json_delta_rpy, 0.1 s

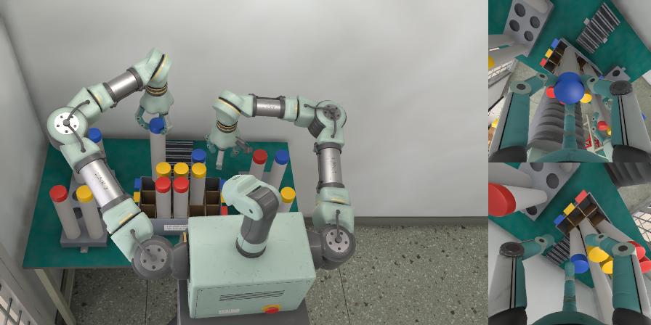R 447 9 1083, 0 0 -100, -22 97 0, 56, tips 0 -36 146, 31 18 147, -32 18 146. L 508 207 1171, 0 1 -100, 90 -43 -1, 41, tips 0 28 146, 25 -15 146, -25 -14 146. Base. Camera -426 190 2264, 57 -17 -80, -12 -99 12

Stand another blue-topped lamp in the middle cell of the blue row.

{"right": {"position": {"x": 6.1, "y": -27.0, "z": -0.9}, "rotation": {"roll": 0.1, "pitch": 0.0, "yaw": 1.1}}, "left": {"position": {"x": -4.4, "y": -14.0, "z": -1.0}, "grip": 0.19}}
